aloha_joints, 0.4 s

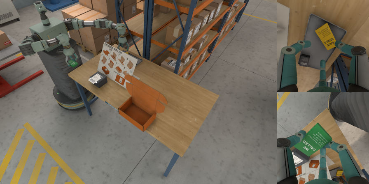R joints 116 27 -101 117 -99 97 126, 402 -83 964, 0 0 -100, -34 94 0, 42, tips 0 -58 146, 0 12 145, -15 9 143. L joints 90 42 -76 55 -143 126 108, 609 414 907, 0 0 -100, -77 64 0, 74, tips 0 45 147, 39 -23 147, -39 -23 147. Torso joints 266. Base. Camera 1602 -711 1952, -37 53 -76, 81 58 1
[1.567, 0.737, -1.326, 0.962, -2.493, 2.201, 1.884, 0.52, 0.000, 0.045, 0.147, 0.039, -0.023, 0.147, -0.039, -0.023, 0.147, 2.019, 0.477, -1.757, 2.039, -1.726, 1.700, 2.203, 0.30, 0.000, -0.058, 0.146, 0.000, 0.012, 0.145, -0.015, 0.009, 0.143, 0.266, 0.000, 0.000, 0.000]

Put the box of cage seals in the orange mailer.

[1.567, 0.737, -1.326, 0.962, -2.493, 2.201, 1.884, 0.62, 0.000, 0.066, 0.147, 0.039, -0.023, 0.146, -0.039, -0.023, 0.147, 2.019, 0.477, -1.757, 2.039, -1.726, 1.701, 2.203, 0.20, 0.000, -0.045, 0.146, -0.005, -0.003, 0.138, -0.015, 0.009, 0.142, 0.266, 0.000, 0.000, 0.000]
